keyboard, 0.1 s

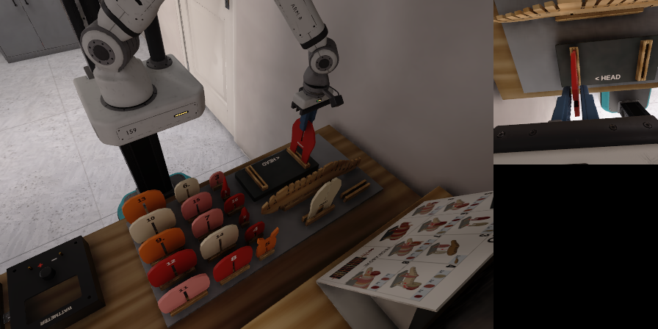R 198 549 661, 0 100 0, -84 0 -54, 13. Base. Camera 1495, 2 74 67, 100 -3 0

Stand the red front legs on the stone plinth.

> z7
